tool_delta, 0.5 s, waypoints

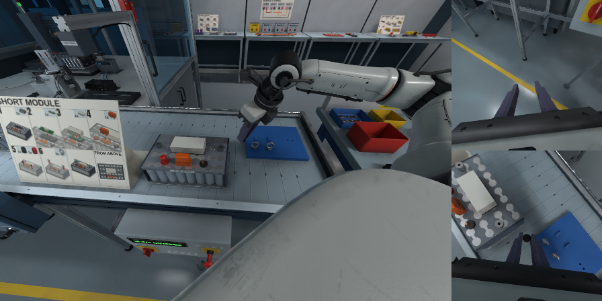R 65 350 425, -24 93 27, 74 0 67, 21. L -386 745 -160, -38 77 52, 81 0 59, 44. Base. Head -36 45. Camera 1330, 0 71 71, 100 0 0

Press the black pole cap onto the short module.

R522365481497500509494 L500500500 B500500500
